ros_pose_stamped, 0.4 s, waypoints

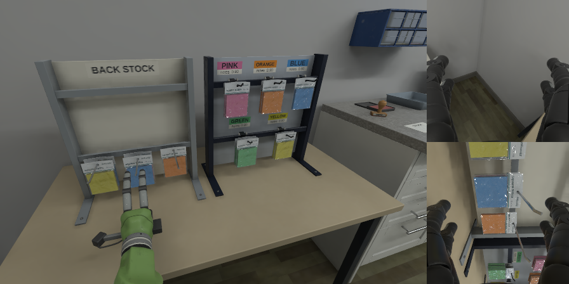R 575 160 117, 98 20 0, 0 0 100, 126, tips 18 -72 147, 18 72 147, -18 71 147, -18 -71 147. L 324 587 371, 52 83 -20, 85 -48 21, 126, tips 18 74 147, 18 -74 147, -18 -74 147, -18 74 147. Base. Head -5 27. Camera 122 -6 510, 89 -8 -46, -9 -100 0
right_pose: {position: {x: 0.5751, y: 0.1598, z: 0.1173}, orientation: {x: 0.450, y: 0.547, z: 0.547, w: 0.446}}
right_gripper: {position: 0.1261}
right_thumb: {thumb_x: 0.0184, thumb_y: -0.0717, thumb_z: 0.1470}
right_index: {index_x: 0.0184, index_y: 0.0718, index_z: 0.1471}
right_middle: {middle_x: -0.0184, middle_y: 0.0711, middle_z: 0.1465}
right_ring: {ring_x: -0.0184, ring_y: -0.0711, ring_z: 0.1470}
left_pose: {position: {x: 0.3242, y: 0.5870, z: 0.3710}, orientation: {x: -0.634, y: -0.446, z: -0.582, w: 0.246}}
left_gripper: {position: 0.1261}
left_thumb: {thumb_x: 0.0184, thumb_y: 0.0740, thumb_z: 0.1466}
left_index: {index_x: 0.0184, index_y: -0.0741, index_z: 0.1465}
left_middle: {middle_x: -0.0184, middle_y: -0.0741, middle_z: 0.1465}
left_ring: {ring_x: -0.0184, ring_y: 0.0741, ring_z: 0.1465}
base: {forward: 0.0000, left: 0.0000, turn_left: 0.000}
head: {pan: -0.087, tilt: 0.472}

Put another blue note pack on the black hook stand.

right_pose: {position: {x: 0.6890, y: 0.1832, z: 0.1173}, orientation: {x: 0.447, y: 0.549, z: 0.548, w: 0.445}}
right_index: {index_x: 0.0184, index_y: 0.0715, index_z: 0.1466}
right_middle: {middle_x: -0.0184, middle_y: 0.0711, middle_z: 0.1466}
left_pose: {position: {x: 0.3246, y: 0.5872, z: 0.3707}, orientation: {x: -0.634, y: -0.446, z: -0.581, w: 0.246}}
base: {forward: 0.0001, left: 0.0000, turn_left: 0.000}
head: {pan: -0.088, tilt: 0.474}
